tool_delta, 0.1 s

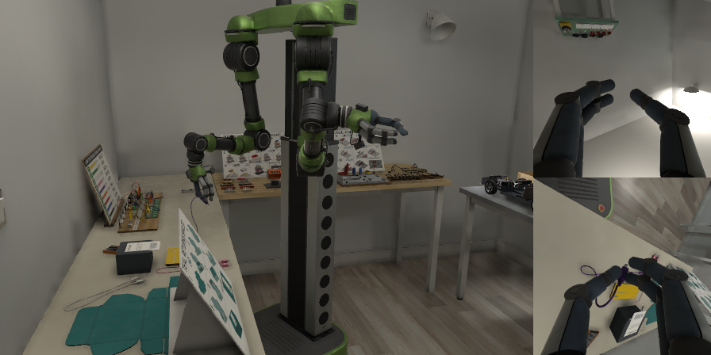R -250 510 1692, 35 84 -41, 56 -54 -63, 6, tips 0 -9 145, 12 17 147, -12 10 145. L 319 156 1062, 59 21 -78, 81 -22 55, 21, tips 0 20 145, 12 -18 146, -12 -19 146. Base. Camera 672, 0 24 97, 100 1 0

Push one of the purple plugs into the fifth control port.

R498495499499500500494t500510496i500500500m500480490 L498497492500499500500 B519458453
